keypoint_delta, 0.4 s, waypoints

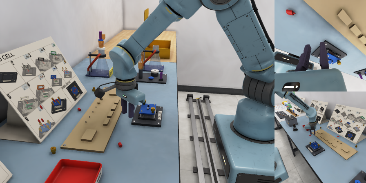R -37 380 706, -1 100 0, -66 -1 75, 25. Base. Camera 459, 0 40 92, 100 -1 0

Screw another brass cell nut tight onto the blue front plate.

R443505463516500533486500467 B500500500
